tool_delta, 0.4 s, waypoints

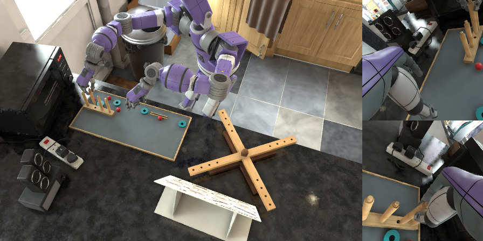R -463 1188 993, 0 100 0, -64 -1 -77, 3, tips 15 33 124, 16 58 126, 7 45 63, -10 43 56. L -210 1158 887, 0 100 0, 87 0 49, 47, tips 15 -4 125, 15 -87 125, 6 -44 74, -10 -40 66. Base. Camera 1345, 1 82 57, 100 -1 0

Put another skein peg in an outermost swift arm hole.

R476432447500500501497t501510497i502490497m500500500r500500500 L570446514500499499476t500484500i500519500m500500500r500500500 B500500500
